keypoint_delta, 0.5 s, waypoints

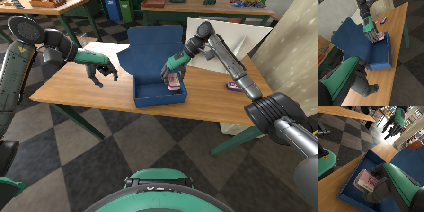R 70 353 405, 1 100 -1, -99 0 -13, 54, tips 15 11 125, 20 80 126, 4 80 125, -13 79 121, -28 76 109. L -206 290 330, 0 100 -1, -78 0 -62, 28, tips 15 -17 124, 15 -77 126, 6 -44 75, -10 -40 66, -21 -39 60. Base. Head 0 46. Camera 1263, 0 81 58, 100 0 0

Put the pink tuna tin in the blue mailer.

R480579503484500499513499502t500524497i501487498m500493499r500497499l500500500 L500500500497500497504500503t500501500i500500500m500500500r500500499l499500499 B500500500
